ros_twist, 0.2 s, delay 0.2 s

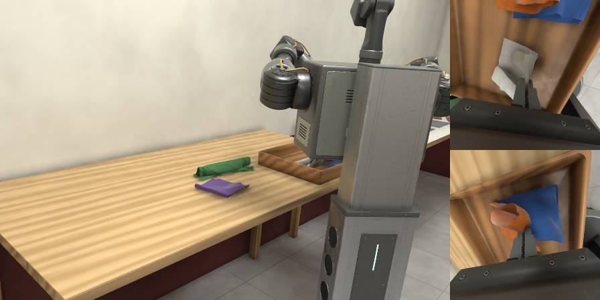R 535 -155 877, 22 18 -96, -73 -62 -28, 2. L 411 -14 874, 13 11 -98, -75 -64 -17, 3. Base. Camera -1130 576 1346, 95 -13 -28, -12 -99 7

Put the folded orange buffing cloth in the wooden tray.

right_twist: {linear: {x: -0.029, y: -0.026, z: -0.047}, angular: {x: 0.03, y: -0.07, z: 0.00}}
right_gripper: {position: 0.000}
left_twist: {linear: {x: -0.031, y: -0.025, z: -0.046}, angular: {x: 0.01, y: -0.03, z: -0.02}}
left_gripper: {position: 0.000}
cmd_vel: {linear: {x: 0.000, y: 0.000}, angular: {z: 0.00}}
